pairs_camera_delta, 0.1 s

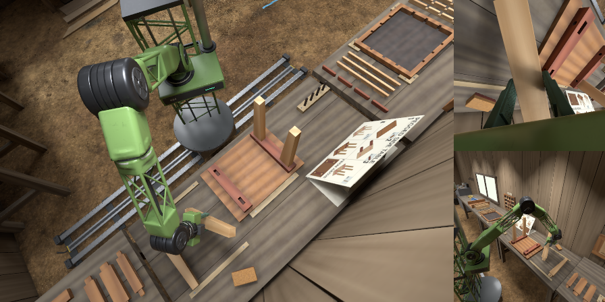R -82 284 966, 40 5 92, 4 -100 4, 46. Base. Camera 1157, -13 -37 -92

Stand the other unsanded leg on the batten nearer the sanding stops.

position x=+18 y=-21 z=-14 rotation rx=-0.4 ry=+4.9 rz=-7.3 grip=-10 | base forward=+0 left=+0 turn_left=+0.0
